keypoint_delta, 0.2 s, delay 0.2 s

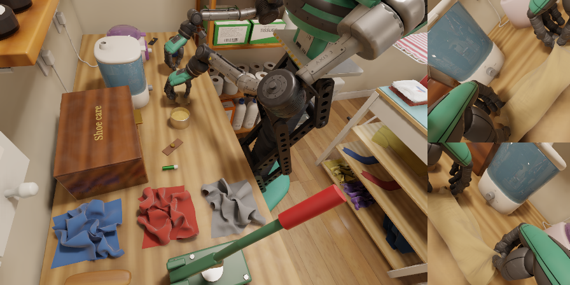R -123 569 896, 1 100 1, -85 1 -53, 0, tips 16 46 121, 21 57 126, 4 54 124, -12 50 122, -28 52 109. L -87 577 710, 0 100 0, 99 0 -10, 35, tips 15 -22 124, 21 -71 125, 4 -72 125, -12 -72 122, -27 -74 109. Base. Camera 614, 7 78 63, 100 -10 0

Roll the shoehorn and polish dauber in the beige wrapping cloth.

R500500500t502517492i499483494m500494497r500500500l500500500 L499508499504501500495501501t500500500i500499500m500500500r500500500l500500500 B500500500
